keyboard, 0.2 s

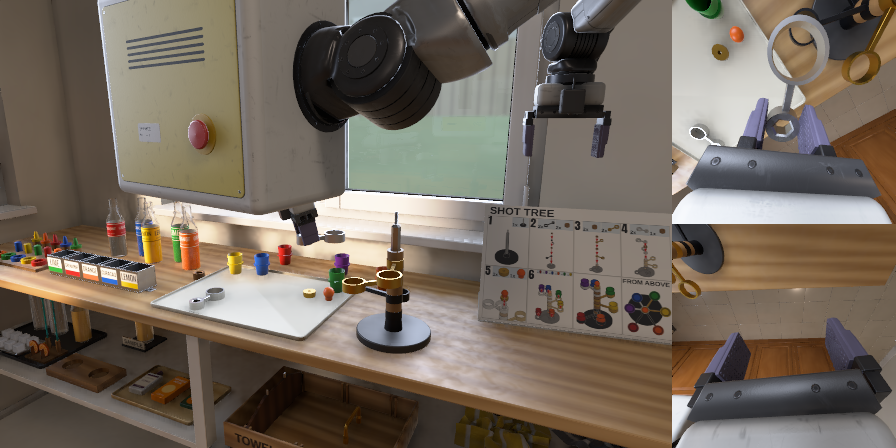R 374 56 754, 0 100 0, 96 0 -28, 94. L -67 273 1014, 24 97 9, 33 0 -94, 38. Base. Camera 1294, 0 23 97, 100 0 0

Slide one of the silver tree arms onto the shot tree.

L> d32 r47 s6 e13 x4
